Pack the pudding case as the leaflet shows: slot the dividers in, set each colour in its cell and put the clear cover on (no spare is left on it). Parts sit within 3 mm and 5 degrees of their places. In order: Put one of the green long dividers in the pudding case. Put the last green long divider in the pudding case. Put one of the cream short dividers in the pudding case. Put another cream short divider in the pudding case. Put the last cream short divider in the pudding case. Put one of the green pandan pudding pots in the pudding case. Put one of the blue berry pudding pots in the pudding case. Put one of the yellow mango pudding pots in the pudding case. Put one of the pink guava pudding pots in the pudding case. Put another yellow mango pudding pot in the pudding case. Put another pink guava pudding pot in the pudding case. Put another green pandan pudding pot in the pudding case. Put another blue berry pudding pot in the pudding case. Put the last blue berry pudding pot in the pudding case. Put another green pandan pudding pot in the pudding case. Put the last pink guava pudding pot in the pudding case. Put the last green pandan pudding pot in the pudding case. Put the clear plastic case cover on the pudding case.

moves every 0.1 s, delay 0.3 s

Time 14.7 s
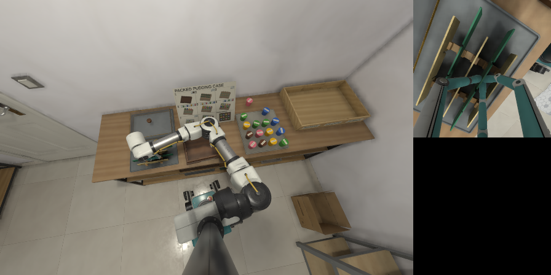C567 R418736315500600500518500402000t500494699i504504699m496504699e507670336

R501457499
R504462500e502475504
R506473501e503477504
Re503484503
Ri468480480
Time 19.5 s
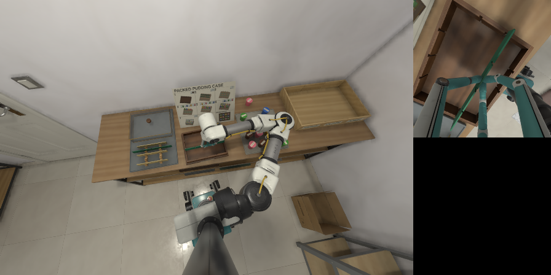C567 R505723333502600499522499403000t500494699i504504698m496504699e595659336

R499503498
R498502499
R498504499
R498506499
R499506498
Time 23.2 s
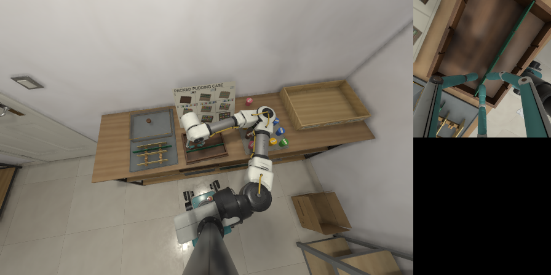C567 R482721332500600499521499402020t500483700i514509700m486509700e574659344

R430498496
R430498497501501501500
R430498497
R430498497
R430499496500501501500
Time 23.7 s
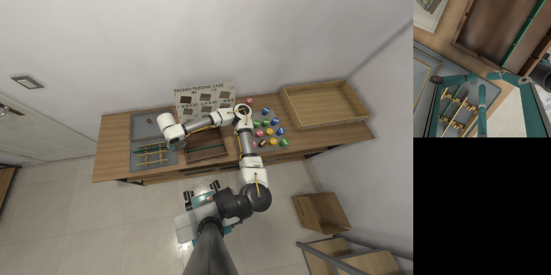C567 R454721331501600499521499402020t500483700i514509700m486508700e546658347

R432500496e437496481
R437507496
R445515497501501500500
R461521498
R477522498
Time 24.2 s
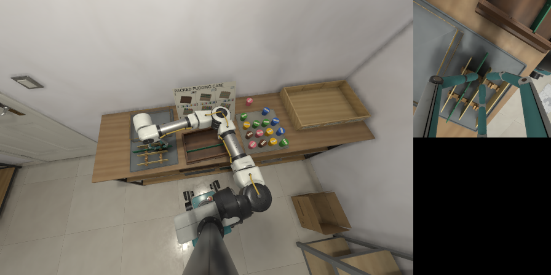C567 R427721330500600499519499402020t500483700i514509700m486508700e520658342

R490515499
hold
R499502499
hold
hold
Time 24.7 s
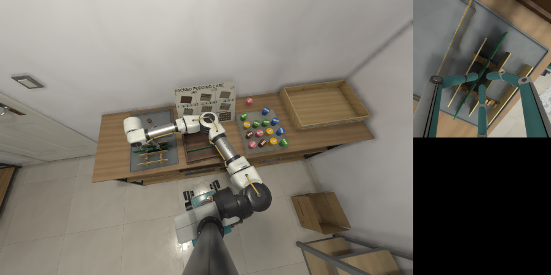C567 R415728330501600500518500402020t500483700i514509700m486508700e506660336

hold
hold
hold
R501499499
hold
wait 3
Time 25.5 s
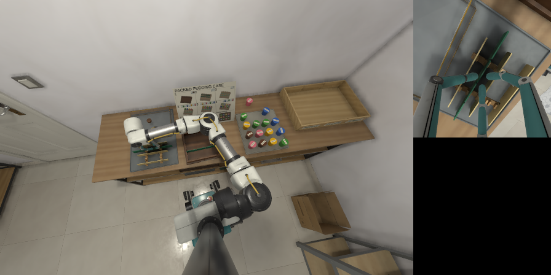C567 R415729330500600500518500402020t500483700i514509700m486508700e506661337

R499508498500500501500t500502499i497498499m503498499
R499515498t500507498i492495497m508495497
R500521498t500502499i498499499m502499499
R500519498t500505499i494497498m506496498
R500513498t500498501i503502502m496502502
hold
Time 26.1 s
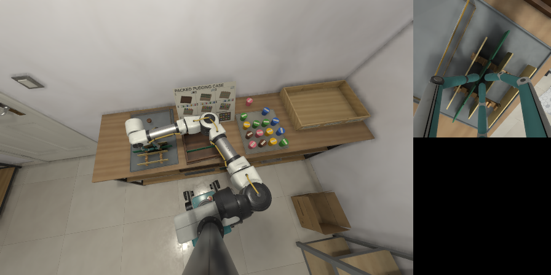C567 R414732330500600500518500402009t500488698i509505698m491505698e507662337

Ri504502502
R499500499t500499501
hold
hold
Rt500502500i499499500m501499500
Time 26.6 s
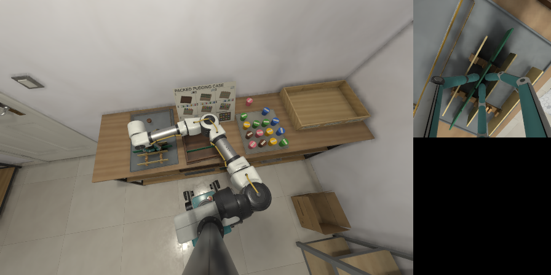C567 R415736330499600500518500402015t500486699i512507699m488507699e507665337

Rt500506500i496497500m504498500
hold
Rt500506500i496498500m504498500
Rt500501500i495498500m504497500
Ri495497500m504497500
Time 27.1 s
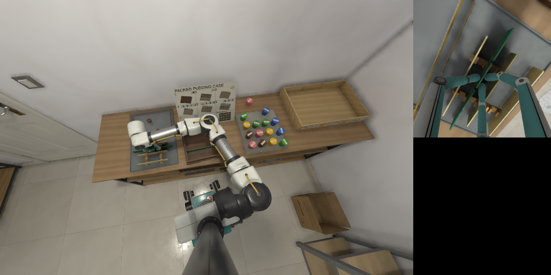C567 R414736330499600500518500402009t500490700i510505700m490506700e507665336

Rt500500499i495497500m505497500
Rt500506498i496497498m504498498
Rt500517493i484490491m516490491
Rt500526489i471483483m529483483
R500499499t500530486i466479479m534480480
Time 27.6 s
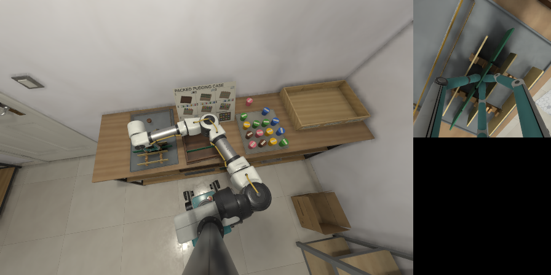C567 R414736330499600500518500402003t500490700i505503701m494504700e507665337

R500492499
R500482498
R500468498t500528487
R500458498e497476501
R502458499500500499500
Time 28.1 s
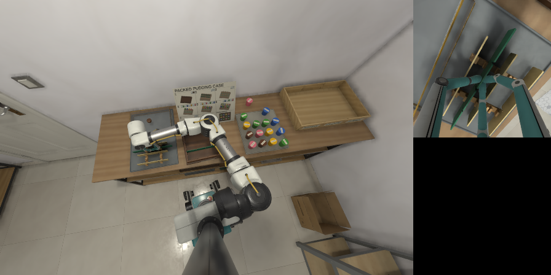C567 R415735330500600500518500402000t500494698i503503699m496503699e507665336

R505464500
R505476500
R504487500
hold
hold
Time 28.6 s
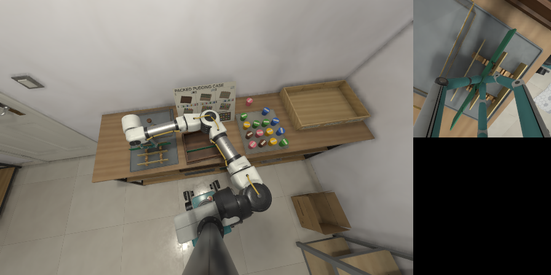C567 R416721330500600500519500402000t500494698i503504699m496504699e507657337

hold
R510496501
R522493504499500500500
R540493508498500499500
R554495511497499499500
R565498513497499499500e561503520
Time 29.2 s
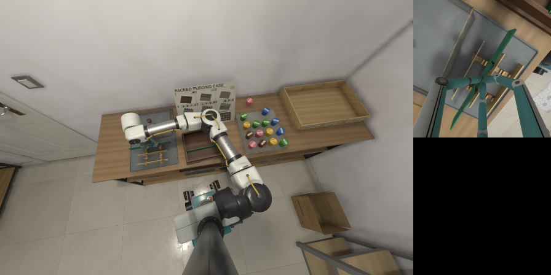C567 R417719330500600500519500402000t500494698i503504699m496504699e508655338

R570499514497499499500
R572499515497499499500
R572499514497498498500
R572499514
R572499514
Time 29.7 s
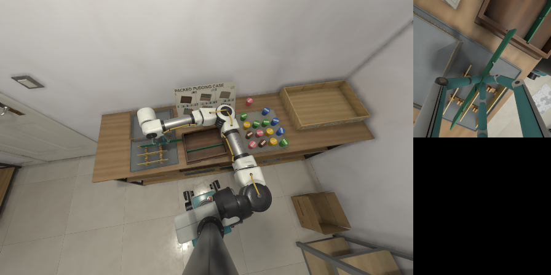C567 R438717335501600497519497402000t500494698i503504699m496504699e528656345

R572499514499499499500e572501498
R572499514e573500493
R572499514500499500500e571499489
R572499513500499499500
R569502513500498499500
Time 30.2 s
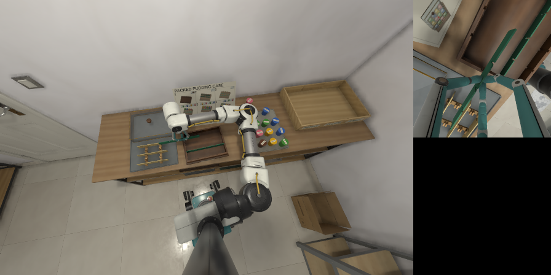C567 R466717341502600494521494402000t500494698i503504699m496504699e556658347

R563506512
R547512509
R529516505
R513513501
R504507500
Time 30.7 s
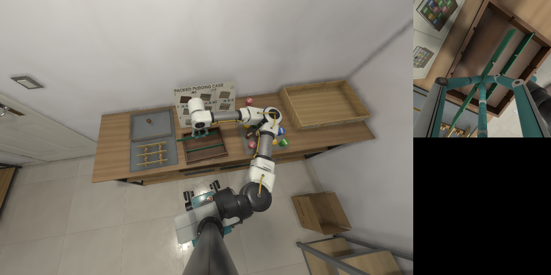C567 R494718347502600494523494403000t500494698i503504699m496504699e583658341

hold
hold
hold
R499503498
R499506498
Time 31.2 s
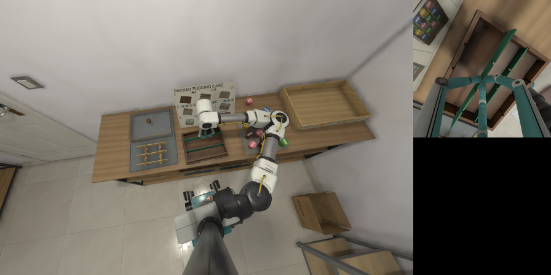C567 R502722349502600494523494403000t500494698i503504699m496504699e590660338

R499507498
R500507498
R500506499
R500505499
R498503499
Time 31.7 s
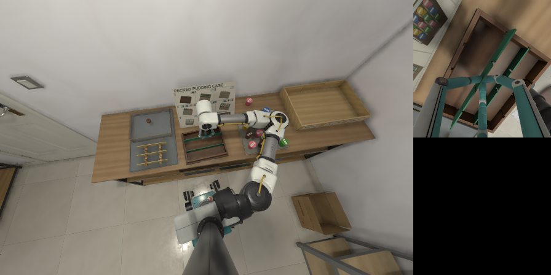C567 R502724348502600494523494403000t500494698i503504699m496504699e590661338

R498502498
R498503498
R499505498
R499506499
R499505499
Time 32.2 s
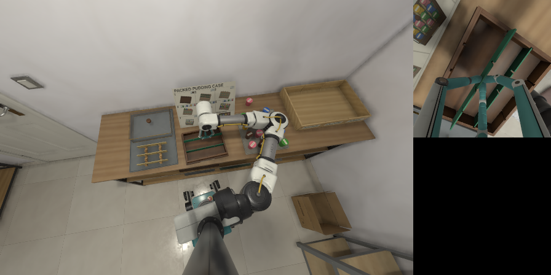C567 R501726348502600494523494403000t500494698i503504699m496504699e590663338

hold
R500500499
hold
hold
R500503499500500501500
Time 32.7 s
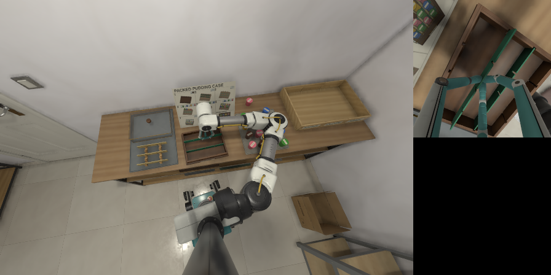C567 R501729348502600494523494403000t500494698i503504699m496504699e590664338

R500507499500500502500
R500512499
R500514499499500502500
R500513499
R500510499500500501500
hold
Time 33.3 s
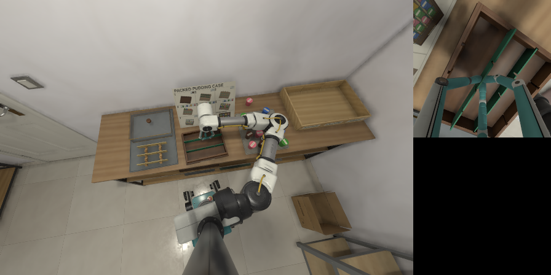C567 R502731348501600494523494403000t500494698i503504699m496504699e591665337

hold
hold
R499500499
Re502497499
hold
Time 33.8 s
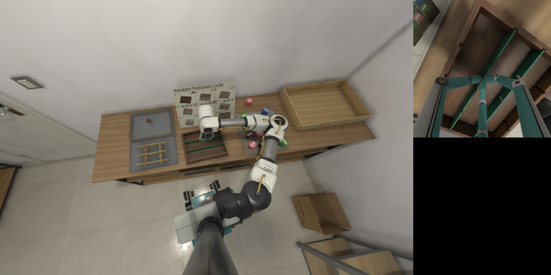C567 R502735348500600493523494403000t500494698i503504699m496504699e592667337

hold
hold
hold
Rt500514495i483489492m517489492
R500498499t500499500i500500501m500500501
Ri501500500m499500500
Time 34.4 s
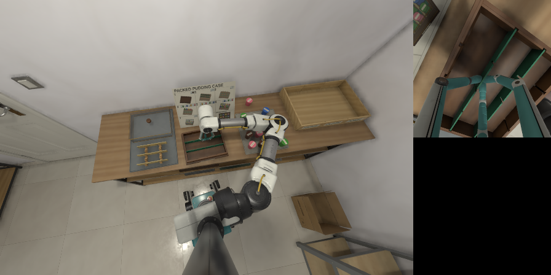C567 R501735349500600493523494403000t500494698i503504699m496504699e592666337

R499496499t500499500i501500500m499500500
R499487499t500499499i501500499m499500499
R497475498501500500500t500498499i502501499m498501499
R488464493502500500500t500492500i509504499m492504499
R476461487503500500500t500492501i510504500m491504500
R459469478t500496501i507502501m494502501
R446482472503501499500i502500501
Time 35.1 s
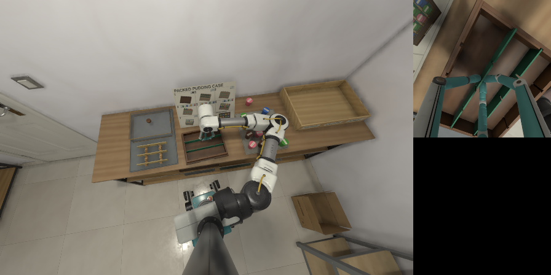C567 R501732349499600494523494403005t500490698i506505699m493505699e592665337

R437492468e441496520
R434496467503501500500
R433498466502501500500
R433498466502501500500
R433498466502501500500
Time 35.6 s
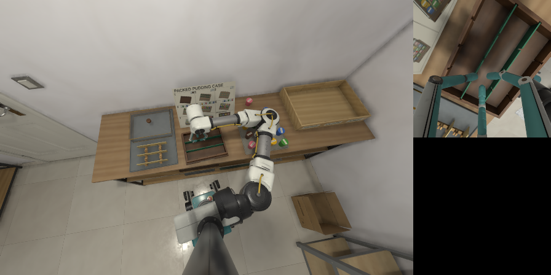C567 R486722341500600497523497403021t500483699i515509700m485509699e576661343

R433498466501501500500
R434498466
R434498466500501501500
R434498466500502501500e434496489
R434498466
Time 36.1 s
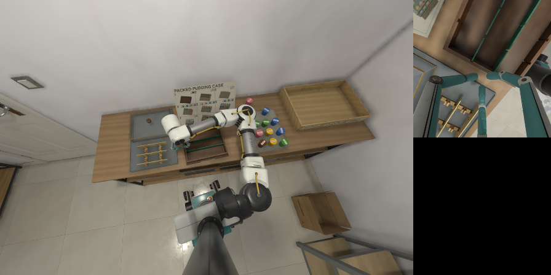C567 R460721328501600500521500402021t500483699i515508700m485509699e548660347

R433498467
R434500467
R438507469501501501500
R445515472
R461521480
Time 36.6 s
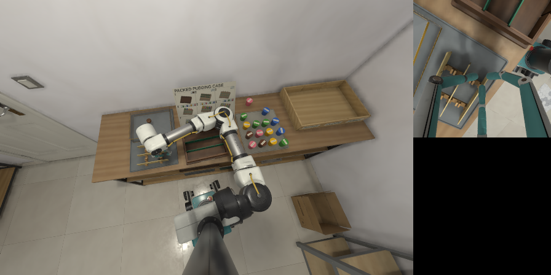C567 R434721316501600500519500402021t500483699i515508700m485509699e520659343

R477522488
R490516494
hold
hold
R500500499500500500500
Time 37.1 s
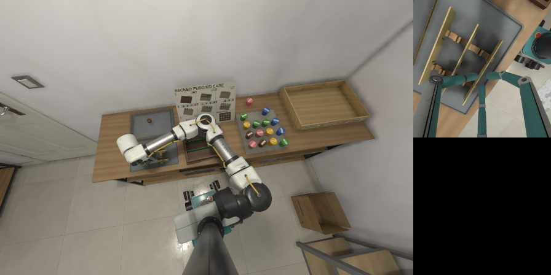C567 R415727306501600500519500402021t500483699i515508700m485509699e502661334

hold
hold
R501507499i498499499m502499499
R501514499t500505498i492495497m508496497
R501519500t500501500i498499500m502499500
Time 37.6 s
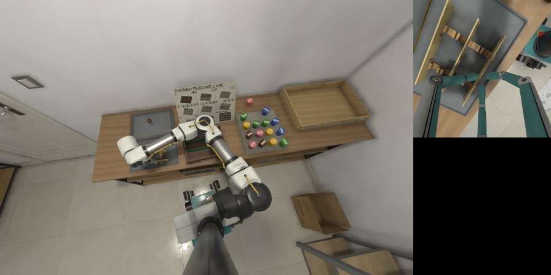C567 R414729306500600500519500402021t500483699i515508700m485509699e501663334

R500519499t500502499i496498499m503498499
R500513499t500508498i490494496m510494497
Rt500499500i499500500m500500501
Rt500502500i497498499m504498499
Rt500496502i508505503m494504502
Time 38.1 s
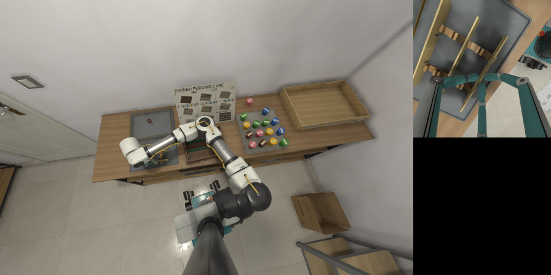C567 R414733306500600500519500402013t500486698i511506699m489506698e501665333

Ri506503503
Ri506503502
Rm498501501
hold
hold
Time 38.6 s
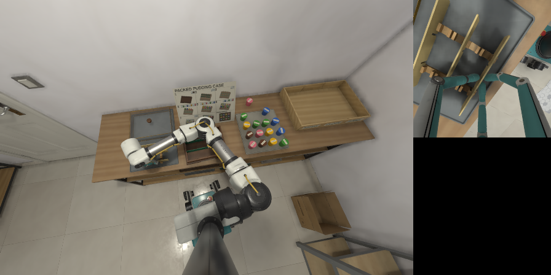C567 R414736306500600500519500402013t500486699i511507699m490506699e502666333

hold
hold
hold
hold
hold
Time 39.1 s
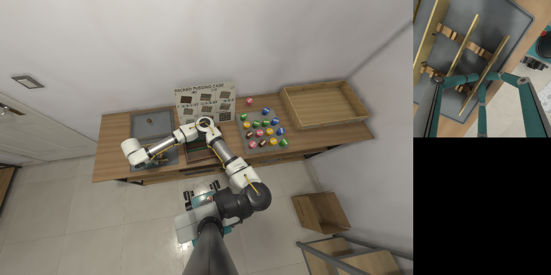C567 R414736306500600500519500402016t500485699i513507700m488508700e502666333

hold
hold
hold
hold
hold
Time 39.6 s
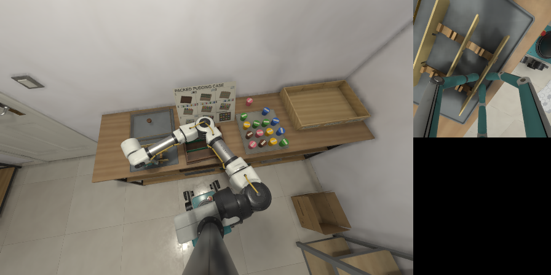C567 R414736306500600500519500402016t500485699i513507700m488508700e502666333

hold
Rt500504500i495497500m504497500
hold
Rt500505500i495497500m504497500
Rt500504500i495497500m505497500
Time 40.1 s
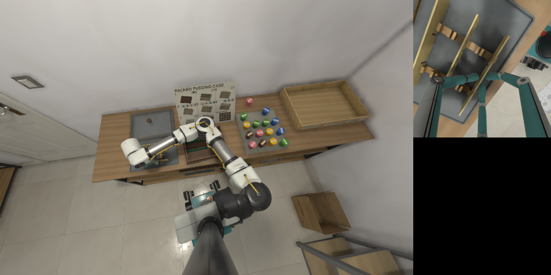C567 R414736306500600500519500402016t500485699i513507700m488508700e502666333

Rt500505500i495497500
Rt500499500i499500500m505497500
Rt500505498i493496497m507496497
Rt500517493i480488490m519488490
Rt500527488i468481482m530482482
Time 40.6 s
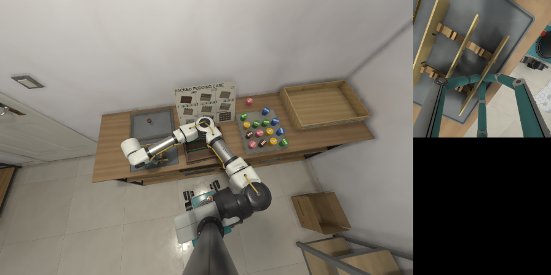C567 R414736306500600500519500402003t500491700i506504700m494504700e502666333

Rt500528487i466480479m533480479
R500495499m533480479
R499487499
R499475499m533480480
R500463499e500478502
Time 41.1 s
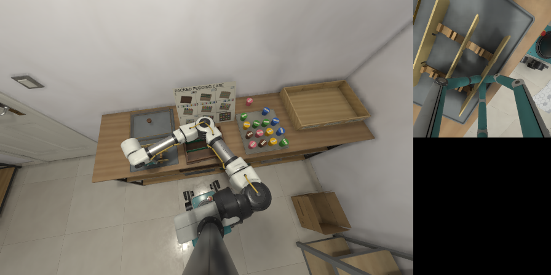C567 R414736306500600500519500402000t500493698i504503699m496503699e502666333

R501457499
R505461501
R506472501
R504484501
R502492500499500500500
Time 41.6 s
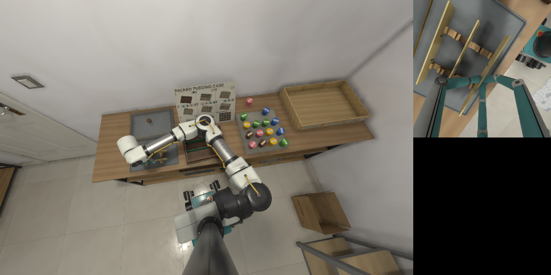C567 R414728306500600500519500402000t500493698i504503699m497503699e501661334

hold
hold
hold
R508497502500503500500
R517494506500507500500
